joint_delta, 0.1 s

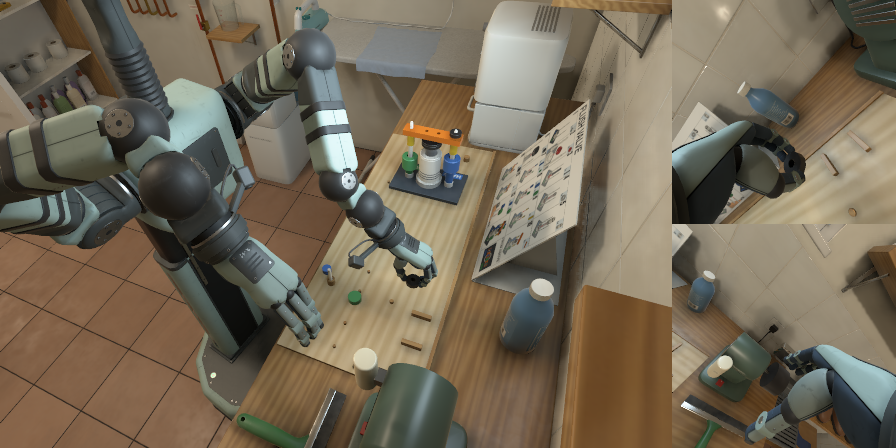R joints 153 28 54 89 67 -23 -31, 538 -190 418, 0 0 -100, 100 0 0, 81, tips 13 -10 103, 18 89 104, 3 90 105, -11 90 102. L joints 130 -4 30 95 41 0 21, 579 98 147, 1 1 -100, -95 -31 -1, 22, tips 12 -21 104, 20 -55 105, 5 -55 105, -8 -36 47. Torso joints 828. Base. Camera 786 -354 883, -44 50 -75, 81 57 -9

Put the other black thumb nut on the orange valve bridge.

L544538495574545496574485t503479494i498512496m500508497r500501500 B500500500
